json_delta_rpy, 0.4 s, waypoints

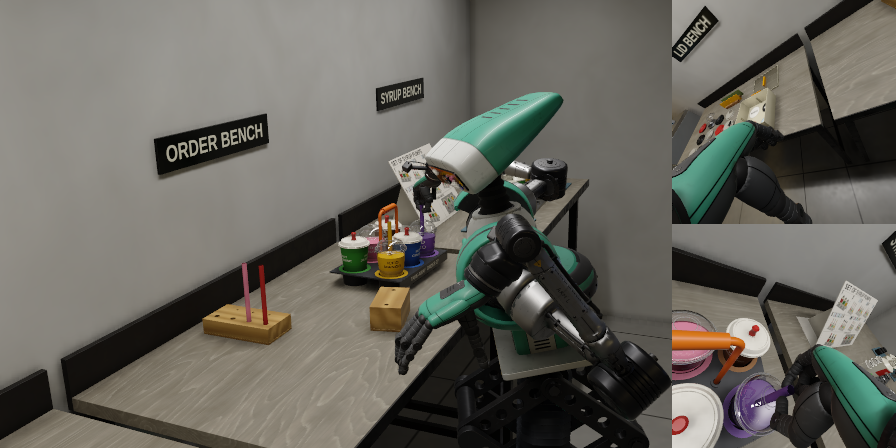R 242 -711 175, 1 0 -100, 41 -91 1, 4, tips 18 32 106, 18 57 109, 7 44 73, -10 40 65, -21 39 58. L 196 521 260, 0 0 -100, -100 0 0, 96, tips 15 12 123, 21 -106 124, 4 -106 125, -13 -107 122, -28 -104 102. Base. Camera 206 1552 751, 13 -96 -26, -99 -12 -5

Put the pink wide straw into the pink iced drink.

{"right": {"position": {"x": 0.4, "y": -0.5, "z": -2.2}, "rotation": {"roll": -0.5, "pitch": 0.1, "yaw": 0.4}, "grip": 0.19, "thumb": {"thumb_x": -1.0, "thumb_y": -9.5, "thumb_z": 0.5}, "index": {"index_x": -2.0, "index_y": 12.8, "index_z": -1.1}, "middle": {"middle_x": -0.1, "middle_y": -0.1, "middle_z": 0.5}, "ring": {"ring_x": -0.1, "ring_y": 0.1, "ring_z": 0.5}, "little": {"little_x": 0.5, "little_y": 0.0, "little_z": 0.4}}, "left": {"position": {"x": 0.2, "y": 0.0, "z": 0.0}}, "base": {"forward": 0.1, "left": 0.0, "turn_left": 0.0}}
